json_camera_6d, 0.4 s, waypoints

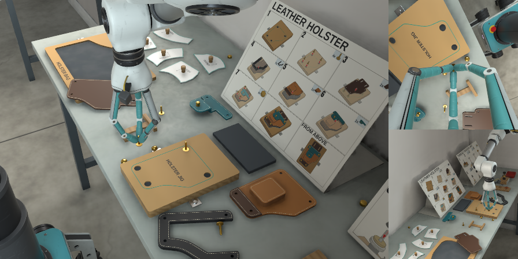R -125 17 947, 0 76 65, -85 -34 40, 1, tips 0 -6 200, 6 3 199, -7 4 200. Base. Camera 704, 0 -76 -64
{"arm": {"position": [-0.125, 0.017, 0.947], "rotation": [-0.522, 0.557, -0.647, -0.853, -0.338, 0.397], "gripper": 0.001, "thumb": [0.000, -0.006, 0.200], "index": [0.006, 0.003, 0.199], "middle": [-0.007, 0.004, 0.200]}, "base": [0.000, 0.000, 0.000]}

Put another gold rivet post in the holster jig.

{"arm": {"position": [-0.128, 0.037, 0.922], "rotation": [-0.521, 0.551, -0.652, -0.853, -0.336, 0.399], "gripper": 0.000, "thumb": [0.000, -0.002, 0.198], "index": [0.001, 0.000, 0.197], "middle": [0.000, 0.000, 0.197]}, "base": [0.000, 0.000, 0.000]}
